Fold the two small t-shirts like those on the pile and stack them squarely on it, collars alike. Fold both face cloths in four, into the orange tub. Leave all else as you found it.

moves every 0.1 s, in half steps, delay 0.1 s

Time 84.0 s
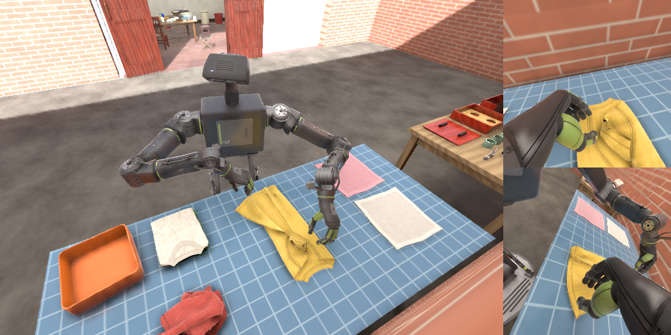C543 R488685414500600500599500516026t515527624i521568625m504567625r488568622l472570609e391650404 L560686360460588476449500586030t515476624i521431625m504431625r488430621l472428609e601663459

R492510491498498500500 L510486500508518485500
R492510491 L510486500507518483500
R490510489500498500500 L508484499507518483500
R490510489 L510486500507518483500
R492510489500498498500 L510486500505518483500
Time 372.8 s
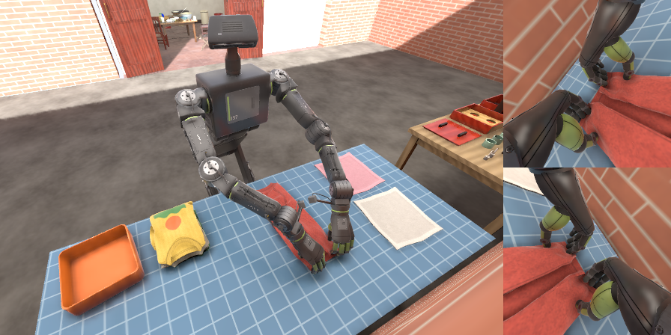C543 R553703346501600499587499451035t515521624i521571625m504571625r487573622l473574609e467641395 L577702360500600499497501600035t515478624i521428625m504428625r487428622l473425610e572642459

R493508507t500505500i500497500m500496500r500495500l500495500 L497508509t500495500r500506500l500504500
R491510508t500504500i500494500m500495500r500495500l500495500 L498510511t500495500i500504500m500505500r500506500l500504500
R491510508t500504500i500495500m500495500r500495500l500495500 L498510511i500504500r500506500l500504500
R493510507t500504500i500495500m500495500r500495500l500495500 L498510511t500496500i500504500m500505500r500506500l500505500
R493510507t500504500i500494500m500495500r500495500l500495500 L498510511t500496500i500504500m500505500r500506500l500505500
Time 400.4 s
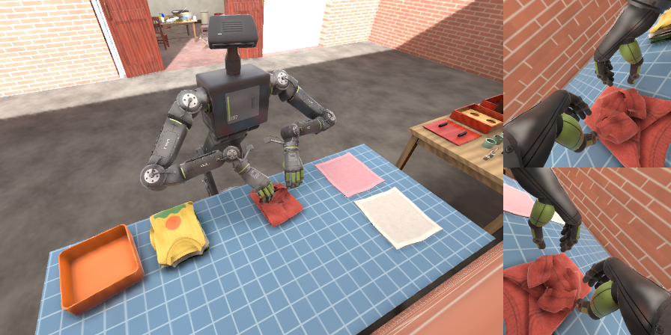C543 R514685406515599492584483449032t515523624i521570625m504570625r488571622l473573609e415650396 L541683422500599483494517598032t515477624i521430625m504430625r487429622l472427609e595655504

R512498486520498523500 L507498483532500507500
R510498486520500521500 L509498482530500507500
R510500486519500519500 L508500485525500506500
R510500488517500517500 L508502487521500505500
L503502493512500502500
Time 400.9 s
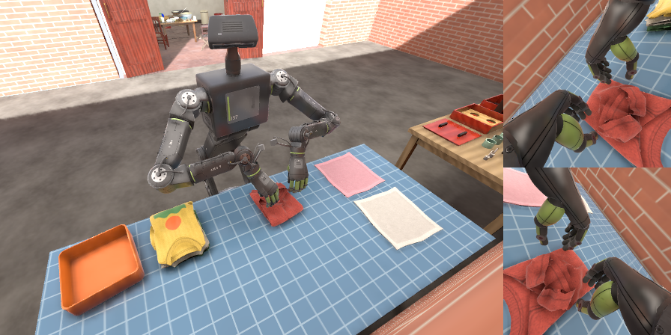C543 R516685403494599511586511449032t515523624i521570625m504570625r488571622l473573609e425646391 L543682418493599510494489599032t515477624i521430625m504430625r487429622l472427609e594651493

hold
L498500502500500500500
hold
hold
hold
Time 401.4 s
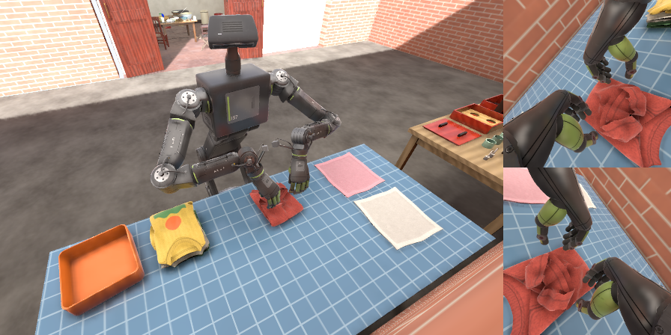C543 R517684402492599513585514449032t515523624i521570625m504570625r488571622l473573609e426645391 L543682417492599514494486599032t515477624i521430625m504430625r487429622l472427609e594650492

hold
R498500502 L496502503
hold
L498500502
hold
L500500502
R506502497505502503500 L503502493502498502500
R516504485509504507500 L507504481509496507500
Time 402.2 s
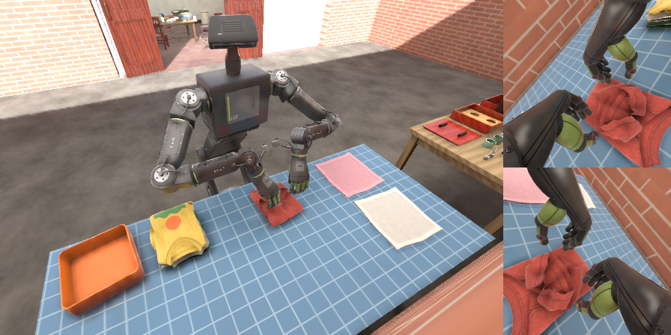C543 R517684402491599515585515449032t515523624i521570625m504570625r488571622l473573609e427645391 L543682417492599515494485599032t515477624i521430625m504430625r487429622l472427609e593650492

R525506478513504508500 L509508470513496508500
R526512475516506512500 L511512468518494509500
R521516482516506513500 L508518474519494507500
R514520489515504516500 L503522483519496505500
R508526497513502516500 L501526494519498503500
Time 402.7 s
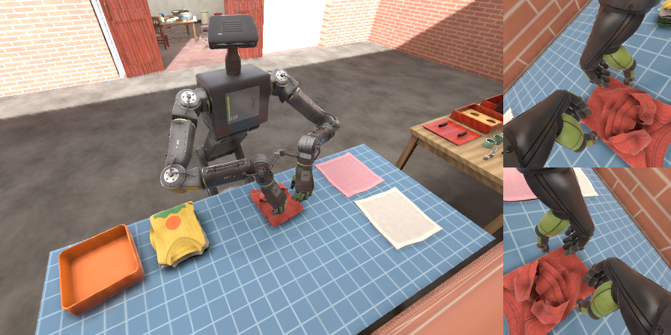C543 R523688397481594529579532449032t515523624i521570625m504570625r488571622l473573609e437645390 L545686410484594530491468594032t515477624i521430625m504430625r487429622l472427609e590650483

R502532502509500515500 L498532500516500501500
R497530509506500509500 L493530507512500502500
R490520516 L490520516
R487512520 L487512520
R487510520 L487510520
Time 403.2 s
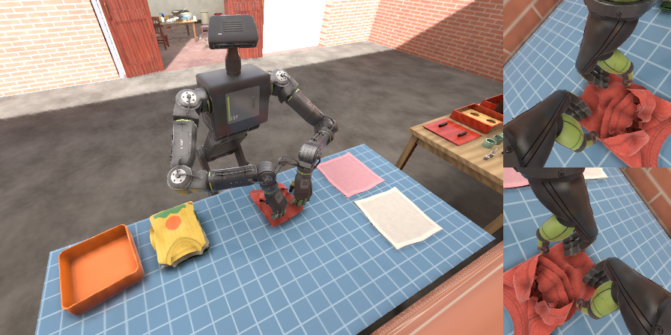C543 R521694400474590534577541450032t515523624i521570625m504570625r488571622l473573609e439647391 L544692413482590539492459591032t515477624i521430625m504430625r487429622l472427609e588652482

R489510520 L487508520
R488506522e492498499 L488506522
R486502523 L488502522
R486500523 L486500523
R486502525 L486502525
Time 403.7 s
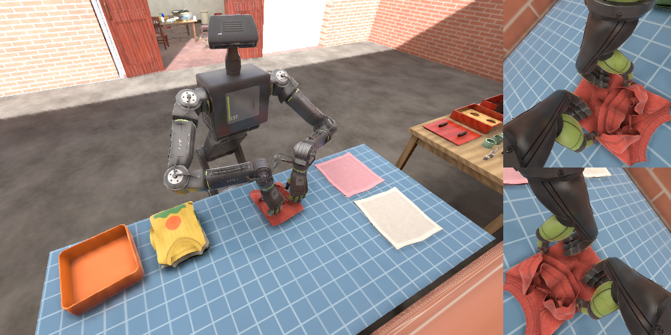C543 R518695406474591534577540450032t515523624i521570625m504570625r488571622l473573609e436648391 L540693418482591538492460591032t515477624i521430625m504430625r487429622l472427609e588653485

R488502522500500502500 L486502525
R486500525 L486502525
R484500527 L484500527e505498507
R481500530 L483498529
R481498532 L481496532
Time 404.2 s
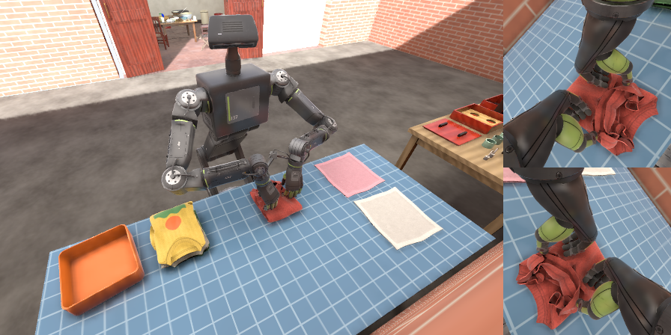C543 R514695412473590534576541450032t515523624i521570625m504570625r488571622l473573609e433649392 L536693425482591538492460591032t515477624i521430625m504430625r487429622l472427609e590654488

R481498534 L481498532
R483500531 L481500532
R483500531 L481500532
R481500532 L483498531
R481502532 L483500529
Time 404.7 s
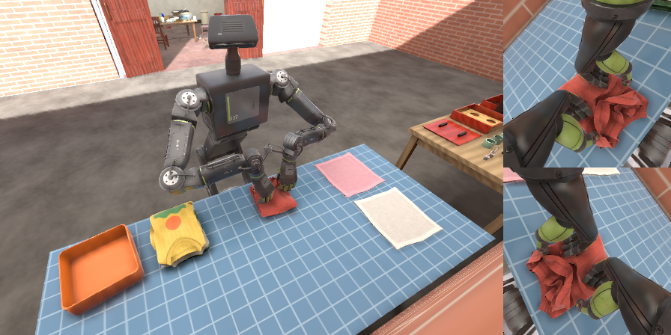C543 R509694421473590534576541450032t515523624i521570625m504570625r488571622l473573609e430650393 L531692433482591538492460591032t515477624i521430625m504430625r487429622l472427609e590656491

R483504529 L481504530
R483504529 L481506532
R483506531 L483506531
R483506531 L483506529
R483506529 L483506529
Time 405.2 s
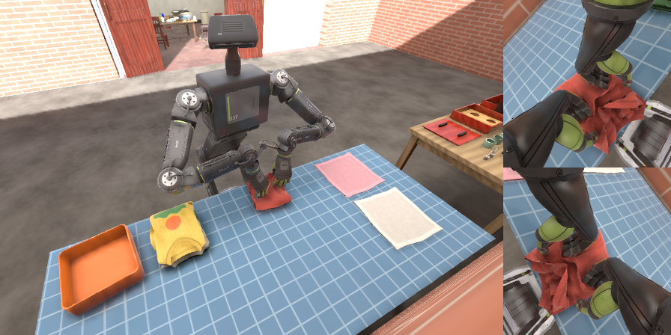C543 R504695429473590534576541450032t515523624i521570625m504570625r488571622l473573609e428653394 L526693441482591538491460591032t515477624i521430625m504430625r487429622l472427609e589658494

R482506527 L482504527
R482506527 L482504527
R488500522 L488498522
R494488513498500498500 L494488513498500500500
R497478505 L497478505
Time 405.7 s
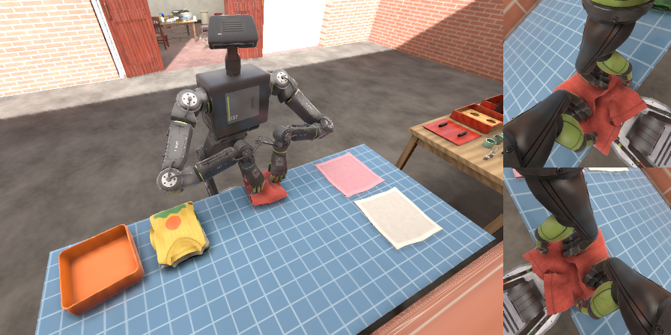C543 R501695434474591533577540450032t515523624i521570625m504570625r488571622l473573609e427654396 L523693447482591538491460591032t515477624i521430625m504430625r487429622l472427609e589659496

R498474502497500496500 L498474502498500498500
R498474502 L498474502496500499500
R496474503e504484489 L497474505
R499480504500500498500 L499482504
hold
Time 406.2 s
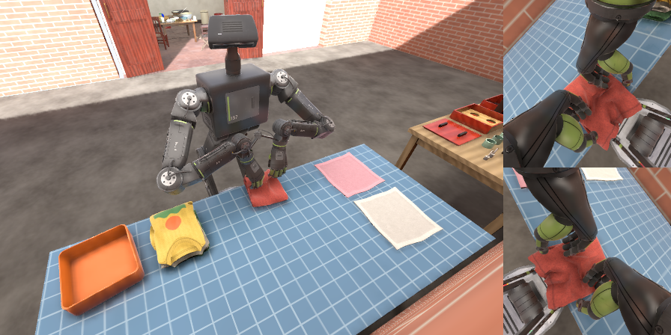C543 R500688435476592532577538449032t515523624i521570625m504570625r488571622l473573609e428651394 L523686448483592536491462592032t515477624i521430625m504430625r487429622l472427609e589658494

L500500500
hold
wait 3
B497501499
B489503495
B477507490
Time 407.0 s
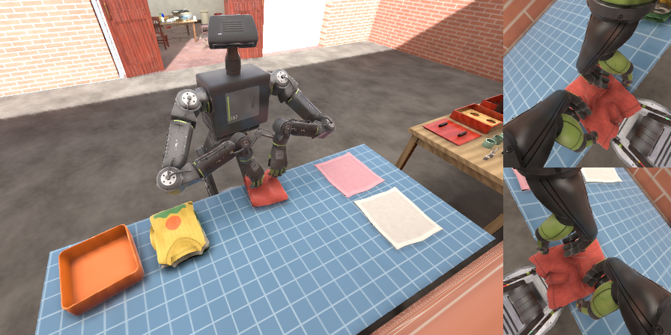C543 R500688435476592532577538449032t515523624i521570625m504570625r488571622l473573609e427651396 L522686448483592536492462592032t515477624i521430625m504430625r487429622l472427609e589657495

B465511485
B455514481
L499500506498500500500 B448517477
B443519474
B440520473
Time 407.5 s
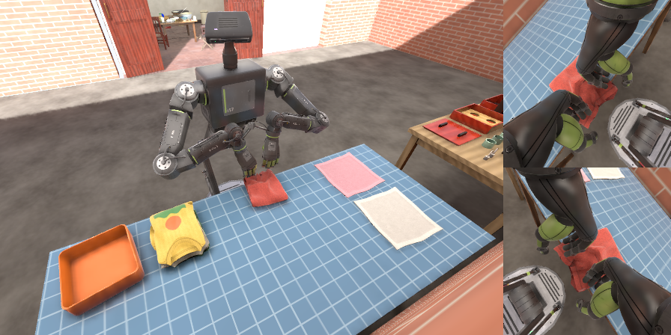C543 R490688457479592534574538444032t515523624i521570625m504570625r488571622l473573609e414651425 L513686468485592537498463593032t515477624i521430625m504430625r487429622l472427609e583658512

B439519473
B441519474
B446517476
B453515479
B462512483
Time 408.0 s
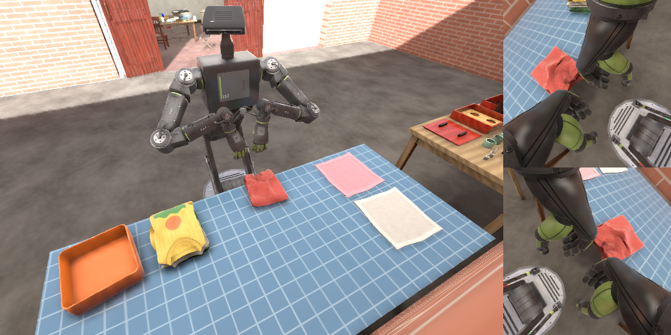C543 R479687489482592535568538437032t515523624i521570625m504570625r488571622l473573609e400651463 L503686498489592538507463593032t515477624i521430625m504430625r487429622l472427609e577658533

B473509488
B485505493
hold
hold
hold
